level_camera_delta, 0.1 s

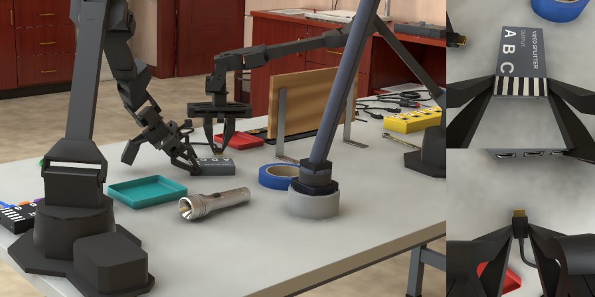R 2 506 1691, -2 100 4, -99 -1 -12, 19. L -46 518 1575, 65 76 7, 10 0 -99, 60. Camera 531, 1 29 96, 100 -3 0

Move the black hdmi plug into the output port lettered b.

R497500485499501499496 L500500500500500500496
